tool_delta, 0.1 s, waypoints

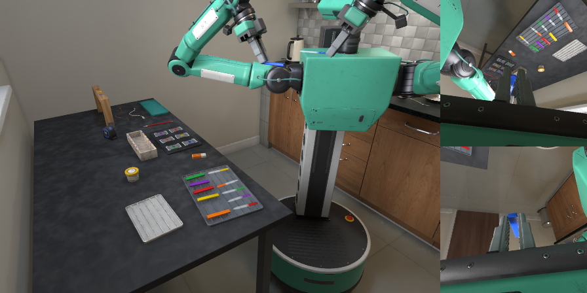R 134 184 930, 41 87 -28, 57 0 82, 14. L 311 149 821, -42 86 28, -56 0 -83, 9. Camera 638, -1 48 88, 100 3 0

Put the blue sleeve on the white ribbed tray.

R486518480503499507486 L482498505504500507491
